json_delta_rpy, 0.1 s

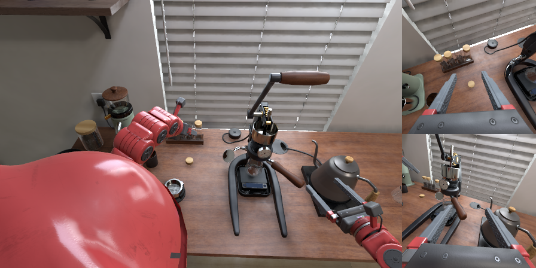R 652 80 221, 52 83 -22, 86 -51 9, 80. L 517 552 207, 59 32 -74, 48 -88 0, 60. Camera 140 62 776, 49 53 -69, 73 -68 0

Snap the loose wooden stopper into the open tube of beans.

{"right": {"position": {"x": 0.1, "y": 0.1, "z": -8.5}}, "left": {"position": {"x": 0.0, "y": -0.2, "z": -9.1}}}
